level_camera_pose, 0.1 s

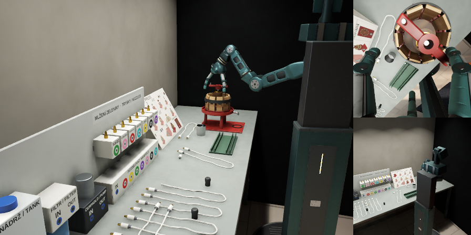R 263 355 1844, -1 100 0, 98 1 -21, 148, tips 0 -84 153, 75 43 152, -72 42 152. Base. Camera 637, 0 29 96, 100 1 0
R566589711499600500598501479148t500500500i500500500m500500500 B500500500

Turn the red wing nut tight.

R559589704500600500598500478148
